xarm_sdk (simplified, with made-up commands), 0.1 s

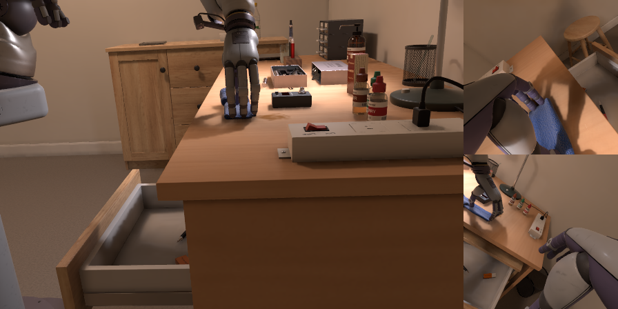R 486 177 946, 8 11 -99, 62 77 14, 106, tips 16 -12 136, 28 115 137, 5 116 138, -18 116 134. L 443 556 771, -3 2 -100, -87 50 4, 78, tips 16 -5 136, 27 -99 138, 6 -99 137, -16 -94 134. Camera 1140 126 942, -81 48 -32, 52 85 -5
right.set_servo_cartesian([486.4, 177.1, 945.6, 172.2, -0.3, 141.4])
right.set_gripper_position(850)
right.move_thumb(16.4, -12.2, 135.7)
right.move_index(28.4, 114.7, 137.3)
right.move_middle(5.5, 115.8, 137.9)
right.move_ring(-17.6, 115.8, 133.9)
left.set_servo_cartesian([442.7, 556.2, 771.3, 177.8, 0.1, -119.7])
left.set_gripper_position(624)
left.move_thumb(16.5, -5.2, 136.0)
left.move_index(26.9, -99.2, 137.7)
left.move_middle(5.5, -99.3, 137.4)
left.move_ring(-15.6, -93.6, 134.1)

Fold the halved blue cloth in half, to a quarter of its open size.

right.set_servo_cartesian([486.6, 177.1, 945.5, 172.2, -0.3, 141.4])
left.set_servo_cartesian([439.3, 556.9, 771.4, 178.0, -0.1, -119.7])
left.set_gripper_position(646)
left.move_thumb(16.5, -4.4, 136.8)
left.move_index(26.9, -101.6, 137.7)
left.move_middle(5.5, -99.2, 138.4)
left.move_ring(-16.5, -99.6, 134.1)
